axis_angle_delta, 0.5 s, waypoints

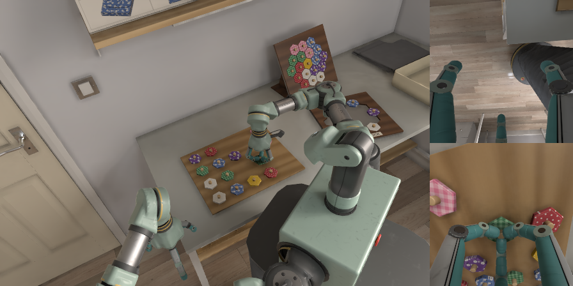R 421 -280 819, 0 0 -100, -36 93 0, 8, tips 0 -12 132, 10 6 132, -11 6 132. L 375 252 959, 0 0 -100, 0 -100 0, 142, tips 0 82 147, 71 -41 147, -71 -41 147. Base. Camera -57 435 1781, 51 -50 -70, -78 -61 -14

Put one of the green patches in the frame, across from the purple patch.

right position: -2.3 -5.7 4.1; rotation: 0.00 -0.01 1.00 4.0; gripper: 0.0; thumb: 0.0 0.5 -0.3; index: -0.7 -0.4 -0.5; middle: 0.7 -0.4 -0.5
left position: 0.0 0.0 0.0
base: 0.0 0.0 0.0
